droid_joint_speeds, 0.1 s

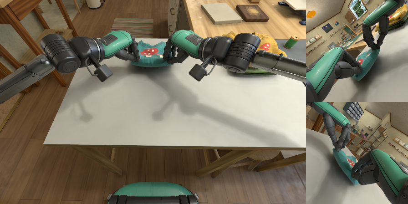R joints 77 60 -77 122 37 -30 44, 538 -52 932, 38 33 -86, 66 56 51, 0, tips 16 37 125, 21 52 126, 4 51 127, -13 47 122, -28 48 110. L joints 50 53 -47 122 46 -39 22, 534 56 933, 37 -34 -86, -65 57 -50, 0, tips 14 -46 125, 22 -48 125, 3 -52 128, -13 -47 122, -28 -49 110. Torso joints 204. Base. Head 0 46. Camera 153 0 1239, 56 0 -83, 0 -100 0

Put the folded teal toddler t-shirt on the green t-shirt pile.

[0.04, -0.01, 0.01, 0.00, 0.06, -0.03, -0.03, 1.00, 0.000, 0.000, 0.000, 0.000, 0.000, 0.000, 0.000, 0.000, 0.000, 0.000, 0.000, 0.000, 0.000, 0.000, 0.000, 0.03, -0.01, 0.01, -0.01, 0.04, -0.03, -0.01, 1.00, 0.000, 0.000, 0.000, 0.000, 0.000, 0.000, 0.000, 0.000, 0.000, 0.000, 0.000, 0.000, 0.000, 0.000, 0.000, 0.001, 0.000, 0.000, 0.00, 0.00, 0.00]
